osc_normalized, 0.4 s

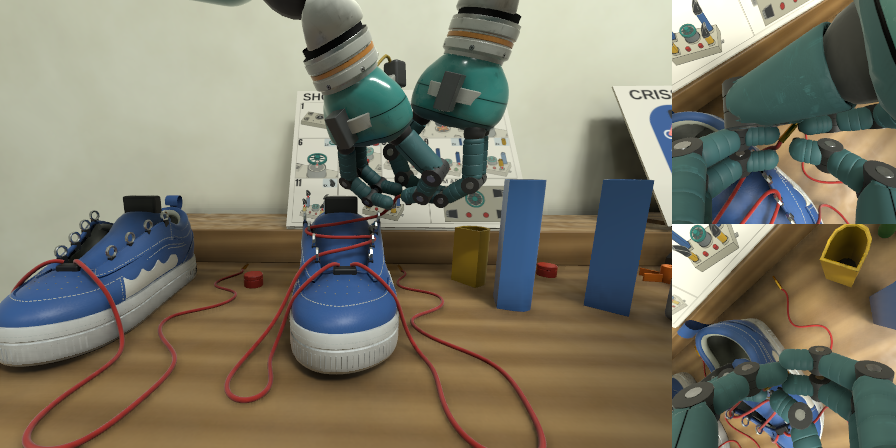R 536 -100 128, 35 19 -92, -50 -79 -35, 0, tips 0 -6 129, 12 5 130, -12 5 130. L 526 -77 124, 42 -45 -79, -72 -69 1, 7, tips 0 13 129, 12 -12 130, -12 -11 130. Base. Head 0 10. Camera 188 0 158, 98 0 -17, 0 -100 0

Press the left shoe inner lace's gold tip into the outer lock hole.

[0.000, 0.000, 0.000, 0.000, 0.000, 0.000, 1.00, 0.000, 0.000, 0.000, 0.000, 0.000, 0.000, 0.000, 0.000, 0.000, 0.000, 0.000, 0.000, 0.000, 0.000, 0.000, 1.00, 0.000, -0.032, -0.001, 0.000, 0.034, -0.001, 0.000, 0.034, -0.001, 0.000, 0.000, 0.000, 0.000, 0.000]
